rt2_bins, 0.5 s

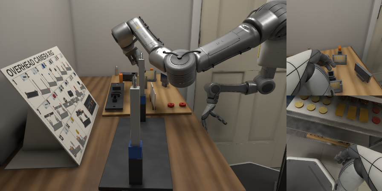R 300 -20 556, -62 1 -78, 73 36 -58, 104, tips 9 -10 133, 25 112 135, 7 113 135, -11 113 131. L 624 267 934, -35 -33 -88, -70 72 1, 86, tips 10 0 134, 26 -102 135, 7 -102 136, -11 -43 71. Base. Camera 7 1220 1177, 51 -79 -33, -84 -54 0

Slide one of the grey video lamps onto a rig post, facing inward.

0 128 128 128 128 128 128 0 128 128 128 128 128 128 128 128 128 128 128 128 161 102 106 127 128 92 44 128 128 128 128 128 128 128 128 128 128 128 128 128 128 128
